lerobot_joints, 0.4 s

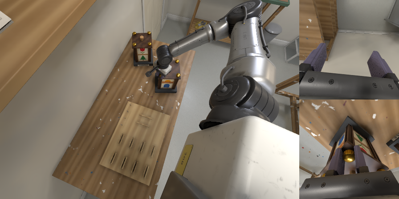R joints 24 86 -59 118 68 -62 142, 319 -461 216, 0 0 -100, 96 -27 0, 25. L joints 78 101 -105 122 77 -66 23, 279 518 287, 0 0 -100, 0 100 0, 94. Torso joints 618. Base. Head -62 68. Camera 186 -50 862, 17 -33 -93, -89 -46 0
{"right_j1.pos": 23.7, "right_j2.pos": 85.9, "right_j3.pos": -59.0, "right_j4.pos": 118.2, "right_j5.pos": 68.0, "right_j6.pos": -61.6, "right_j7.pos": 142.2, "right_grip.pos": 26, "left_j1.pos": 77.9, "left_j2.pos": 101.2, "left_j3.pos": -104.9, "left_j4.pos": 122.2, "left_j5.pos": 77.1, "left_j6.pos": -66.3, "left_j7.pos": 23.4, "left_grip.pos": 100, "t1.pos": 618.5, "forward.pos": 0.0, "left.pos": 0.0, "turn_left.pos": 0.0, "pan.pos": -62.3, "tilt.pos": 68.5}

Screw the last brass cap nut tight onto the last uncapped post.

{"right_j1.pos": 23.7, "right_j2.pos": 85.9, "right_j3.pos": -58.9, "right_j4.pos": 118.2, "right_j5.pos": 68.1, "right_j6.pos": -61.6, "right_j7.pos": 142.6, "right_grip.pos": 42, "left_j1.pos": 77.9, "left_j2.pos": 101.2, "left_j3.pos": -104.9, "left_j4.pos": 122.2, "left_j5.pos": 77.1, "left_j6.pos": -66.3, "left_j7.pos": 23.4, "left_grip.pos": 100, "t1.pos": 618.5, "forward.pos": -0.1, "left.pos": -0.1, "turn_left.pos": 0.0, "pan.pos": -62.3, "tilt.pos": 68.5}
